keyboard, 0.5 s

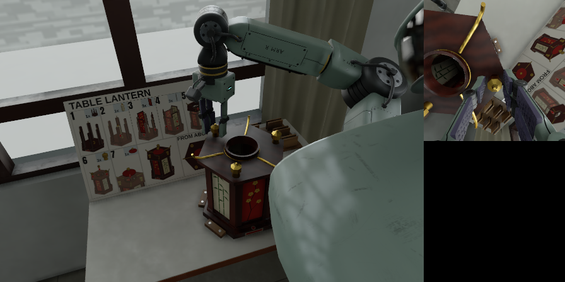R -9 416 587, 0 100 0, -79 0 61, 31. Base. Camera 653, -3 62 79, 100 4 0

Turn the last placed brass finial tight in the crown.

> q57
